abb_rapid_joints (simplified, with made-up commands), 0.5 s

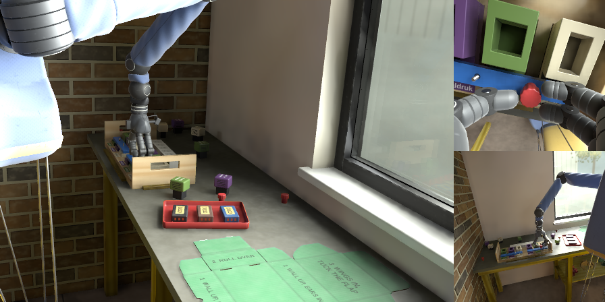R joints 105 -2 -130 104 -48 6 -63, 631 134 934, -1 0 -100, -25 -97 0, 26, tips 0 -25 158, 15 23 160, -15 23 160. Torso joints 844. Base. Camera -478 -1319 1518, 71 65 -28, 69 -72 6
MoveAbsJ [105.3,-1.6,-129.8,103.8,-47.8,6.2,-63.4], v10, fine, tool0;
g_MoveTo 25.7;
Set_thumb [0.0,-25.0,158.0];
Set_index [15.2,23.3,160.3];
Set_middle [-15.2,23.2,159.8];
Set_torso [843.9];
Set_base [0.0,0.0,0.0];

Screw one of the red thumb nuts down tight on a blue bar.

MoveAbsJ [110.8,-6.3,-137.6,104.9,-37.1,9.1,-117.0], v80, fine, tool0;
g_MoveTo 25.4;
Set_thumb [0.0,-24.9,157.9];
Set_index [15.2,23.0,159.6];
Set_middle [-15.2,23.4,159.9];
